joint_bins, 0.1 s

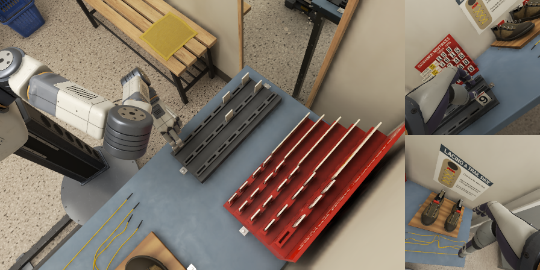R joints 125 18 -83 94 -91 97 -104, 498 6 506, 0 0 -100, 100 0 0, 96, tips 15 -12 123, 21 106 124, 4 106 125, -13 107 122, -28 104 102. L joints 90 24 137 130 -38 -115 -164, 308 452 84, 42 2 -91, -90 -4 -43, 17, tips 16 -43 123, 21 -75 125, 4 -75 125, -9 -33 67, -20 -33 62. Torso joints 720. Base. Camera 713 439 990, -37 10 -92, 55 82 -13

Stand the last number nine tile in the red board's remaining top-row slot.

128 128 128 128 128 128 128 255 128 128 128 128 128 128 128 128 128 128 128 128 128 128 128 124 131 134 124 129 130 124 45 128 128 128 128 128 128 128 128 128 128 128 128 128 128 128 128 128 128 128
